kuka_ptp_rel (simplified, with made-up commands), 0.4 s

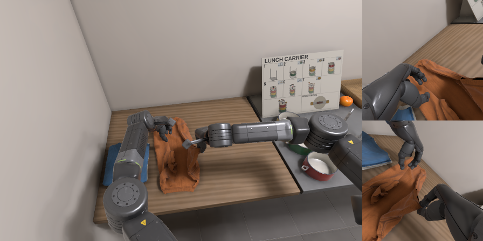R joints 96 5 -91 79 52 -81 80, 587 63 97, 3 0 -100, 100 -4 3, 0, tips 14 39 125, 22 48 125, 7 48 126, -10 43 56, -22 42 51. L joints 98 26 -100 46 117 -48 -14, 713 172 87, -6 -18 -98, -88 47 -4, 28, tips 15 -26 124, 24 -68 125, 6 -68 125, -9 -40 66, -21 -39 60. Torso joints 221. Base. Camera 106 281 764, 69 -20 -69, -32 -95 -4

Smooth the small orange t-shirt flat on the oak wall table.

R: PTP_REL {A1 -0.29, A2 -1.46, A3 0.48, A4 -5.09, A5 0.24, A6 1.96, A7 -3.13}
L: PTP_REL {A1 -0.04, A2 -0.17, A3 0.01, A4 -0.24, A5 0.02, A6 -0.06, A7 -0.06}
L: GRIP(27.3)
SET_base({forward -17.7, left -2.0, turn_left -0.08})
